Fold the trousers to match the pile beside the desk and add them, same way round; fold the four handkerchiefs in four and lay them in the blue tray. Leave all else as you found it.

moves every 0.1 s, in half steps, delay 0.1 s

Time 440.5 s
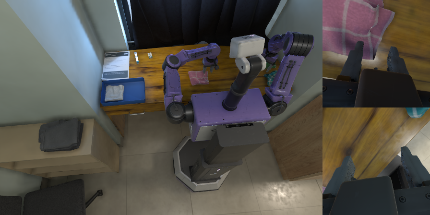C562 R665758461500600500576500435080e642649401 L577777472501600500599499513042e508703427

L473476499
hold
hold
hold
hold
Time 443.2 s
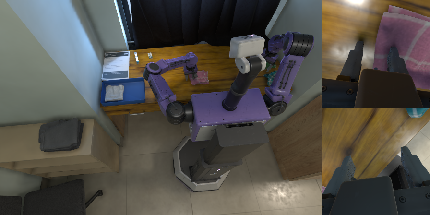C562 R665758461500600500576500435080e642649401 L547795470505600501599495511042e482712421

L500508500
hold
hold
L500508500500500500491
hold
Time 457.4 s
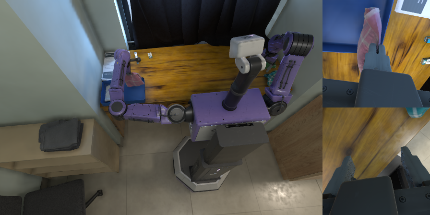C562 R665758461500600500576500435080e642649401 L437756454498598520493480598002e441710360

L499514521514500503500
L501506530516500501500
L503502530516500501500
L503504528518500502500
L502508526518500502500
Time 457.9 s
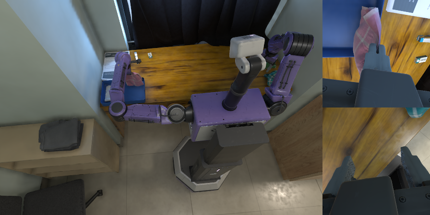C562 R665758461500600500576500435080e642649401 L437759459497595530493470595002e441710359

L503510524519500500500
L501512522517500499500
L502514513515498501500
L503518503510498501500
L506520496508500501500
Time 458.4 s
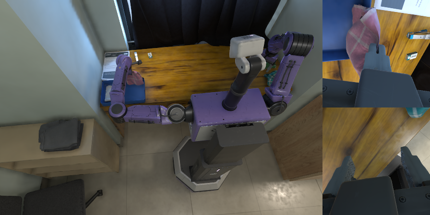C562 R665758461500600500576500435080e642649401 L438761463496591541493459591002e440712357

L508522490506500500500
L504526476506500500500
L505532460506500500500
L502534448506500500500
L504536444506500500500e509528435
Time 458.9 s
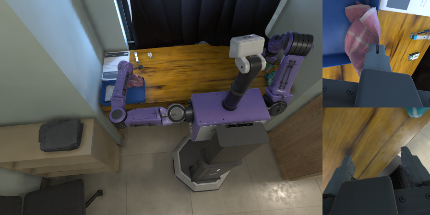C562 R665758461500600500576500435080e642649401 L439767457496589545493455589002e441717348

L503536446
L504538451
L504538455
L504540457
L504538457
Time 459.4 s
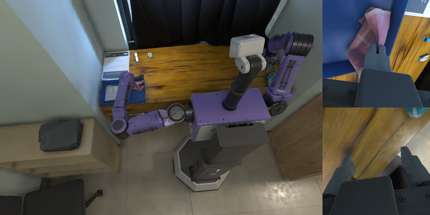C562 R665758461500600500576500435080e642649401 L440775448496588547493453588002e443721339

L502538454
L502540454496500501500
L503542453492500499500
L503542453488500498500
L503542453488500498500
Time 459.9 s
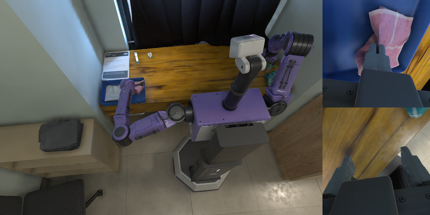C562 R665758461500600500576500435080e642649401 L440784437496590543493456590002e446724330

L504534463485500499500
L502526473485500499500
L502522482484500499500
L501520485484500499500
L501512492487500500500
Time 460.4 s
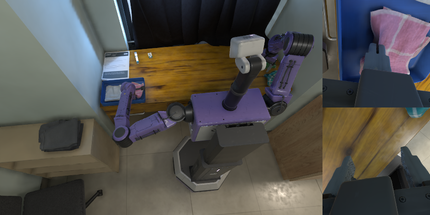C562 R665758461500600500576500435080e642649401 L441790431497594535493465593002e446723329

hold
L499502497
hold
hold
hold
L501502503494500498520
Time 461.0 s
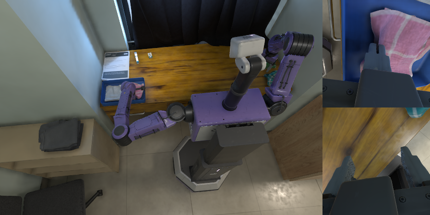C562 R665758461500600500576500435080e642649401 L441791430497595531493469595002e445722331

L501504504488500498500
L499504508484500499500
L500504506482500498500
L501502498484500499500
L502500488486500497500
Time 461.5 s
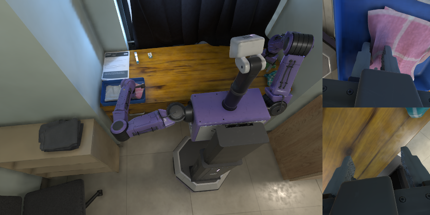C562 R665758461500600500576500435080e642649401 L441792431498598522492478597022e443720336

L503500480488500498500
L501496477488500498508
L501480485487500500500
L501458496487500500500
L501442504489500501500
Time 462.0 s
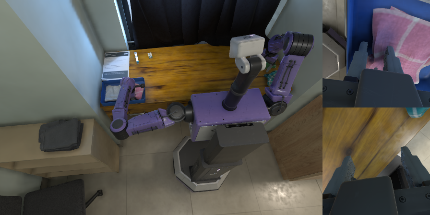C562 R665758461500600500576500435080e642649401 L441790428499599512492488599030e443719338

L503432509489500501540
L518424523489500501540
L534416537491500503524
L549412550490500505500
L554410554491500508500
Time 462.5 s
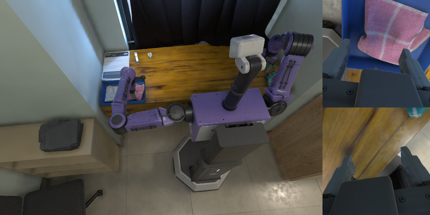C562 R665758461500600500576500435080e642649401 L444775432498600505492495600084e441717344

L555408556491500508500
L553412551491500508500
L537438535
L519468519
hold
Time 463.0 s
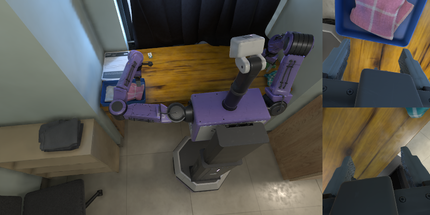C562 R665758461500600500576500435080e642649401 L455757443493600499492501600084e441709361

hold
hold
hold
L484518516503500499460
L468536532506500496460
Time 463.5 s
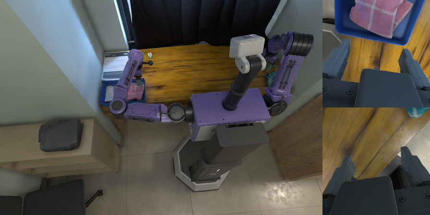C562 R665758461500600500576500435080e642649401 L454757443494600499492500600082e441709362

L456550544508498494460
L453554548511500493460
L452552549511500493460
L453552548510500495488
L458558543509500497500
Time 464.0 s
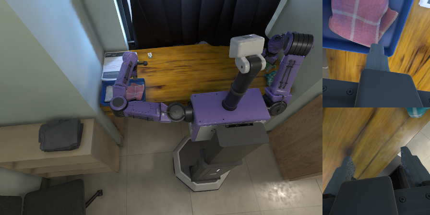C562 R665758461500600500576500435080e642649401 L446767452498600505492495600000e441709365

L465566537511500499500
L468572534510500501500
L471572530510500501500
L480570521
L490566511
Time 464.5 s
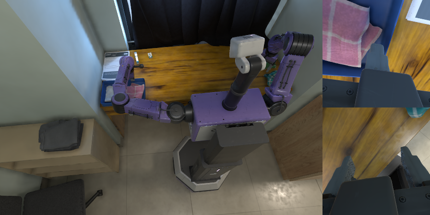C562 R665758461500600500576500435080e642649401 L438783460499599511492489599000e442710372

L497562503
L500556500502500501500
L498540499
L500520500
hold
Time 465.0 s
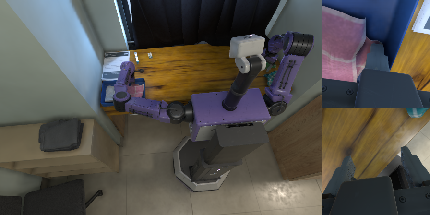C562 R665758461500600500576500435080e642649401 L437793461499599512492488599000e443712374

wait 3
L500500500
L500502500
hold
L500504500
L500504500
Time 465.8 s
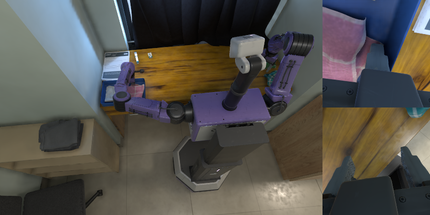C562 R665758461500600500576500435080e642649401 L438793461499599512492488599000e443712374

L500504500
L500504500
hold
L500504500
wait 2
L496504499500498500500
L488502498501492498500
L482502498501488498500
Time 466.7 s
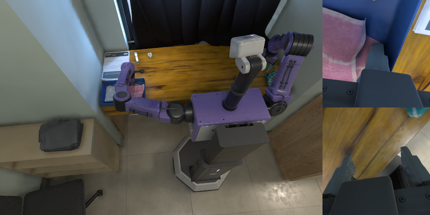C562 R665758461500600500576500435080e642649401 L438794461499599512492488599000e443712375

L475502498501486498500
L475502498499486497500
L475502498499484497500
L476502496499484497500
L477502494501484498500
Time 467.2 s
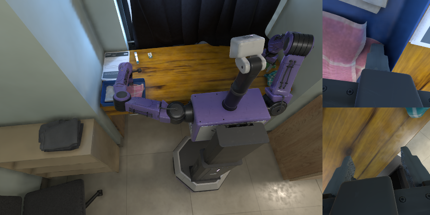C562 R665758461500600500576500435080e642649401 L433794460499599512481488597000e443712375

L477502492501484498500
L477502492501484498500
L477504492501484498500
L477504492501484498500
L481504494501488498500
